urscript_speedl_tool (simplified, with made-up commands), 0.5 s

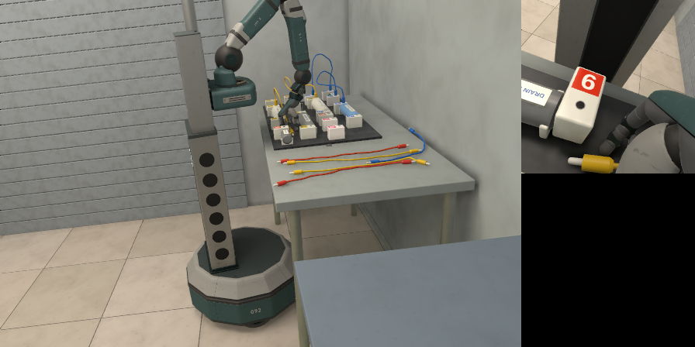R 84 540 1737, 21 94 -29, -94 27 21, 15, tips 15 26 124, 16 67 125, 6 44 72. Base. Camera 1371, -4 39 92, 100 10 0

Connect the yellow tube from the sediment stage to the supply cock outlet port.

speedl(in_tool([0.013, 0.000, -0.017, 0.00, 0.01, 0.02]), a=5)
rq_move(213)
set_thumb([0.000, 0.000, 0.000])
set_index([-0.002, -0.001, 0.000])
set_middle([0.001, -0.003, 0.002])
set_base([0.000, 0.000, 0.000])
